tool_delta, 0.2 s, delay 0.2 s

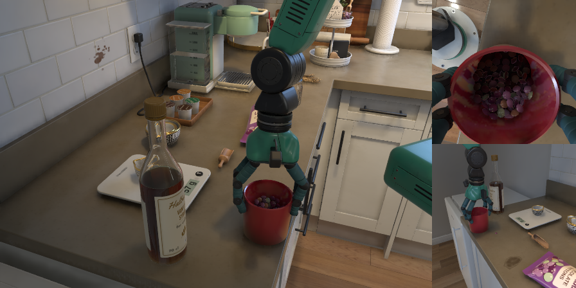R 98 438 548, -2 99 -15, -100 -1 6, 77, tips 19 -46 147, 18 47 147, -18 47 147, -18 -47 146. Camera 1419, 0 49 87, 100 0 0

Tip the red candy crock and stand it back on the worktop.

R500500500500500500538t500479500i500521500m500519500r500481500
